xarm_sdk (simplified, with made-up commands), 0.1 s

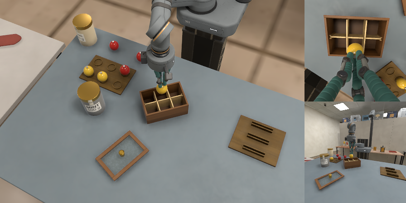R 549 25 148, 0 0 -100, 100 -7 0, 8. Base. Camera 1156 337 1142, -44 -27 -86, -44 90 -5
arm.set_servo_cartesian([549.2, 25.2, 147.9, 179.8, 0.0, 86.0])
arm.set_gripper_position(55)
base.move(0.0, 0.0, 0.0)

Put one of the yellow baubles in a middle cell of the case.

arm.set_servo_cartesian([548.9, 24.2, 131.9, 179.8, 0.0, 86.0])
arm.set_gripper_position(39)
